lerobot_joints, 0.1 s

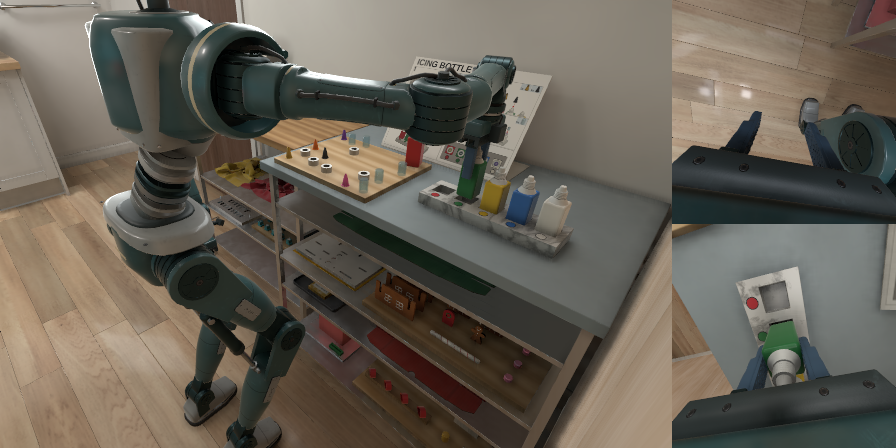R joints 85 68 -83 82 -92 92 -76, 479 -456 962, -1 0 -100, 100 -1 -1, 42. L joints 27 40 -117 73 -162 28 -86, 144 290 462, -1 0 -100, -1 -100 0, 61. Torso joints 395. Base. Camera -311 -790 1309, 61 59 -53, 70 -71 1
{"right_j1.pos": 85.2, "right_j2.pos": 68.1, "right_j3.pos": -83.5, "right_j4.pos": 82.1, "right_j5.pos": -91.8, "right_j6.pos": 92.1, "right_j7.pos": -75.5, "right_grip.pos": 38, "left_j1.pos": 26.7, "left_j2.pos": 40.1, "left_j3.pos": -117.4, "left_j4.pos": 73.4, "left_j5.pos": -162.0, "left_j6.pos": 27.7, "left_j7.pos": -85.7, "left_grip.pos": 56, "t1.pos": 395.1, "forward.pos": 0.0, "left.pos": 0.0, "turn_left.pos": 0.0}

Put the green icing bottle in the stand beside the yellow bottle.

{"right_j1.pos": 85.1, "right_j2.pos": 68.1, "right_j3.pos": -83.5, "right_j4.pos": 82.0, "right_j5.pos": -91.9, "right_j6.pos": 92.1, "right_j7.pos": -75.4, "right_grip.pos": 33, "left_j1.pos": 26.7, "left_j2.pos": 40.0, "left_j3.pos": -117.4, "left_j4.pos": 73.4, "left_j5.pos": -162.0, "left_j6.pos": 27.7, "left_j7.pos": -85.6, "left_grip.pos": 56, "t1.pos": 395.2, "forward.pos": 0.0, "left.pos": 0.0, "turn_left.pos": 0.0}
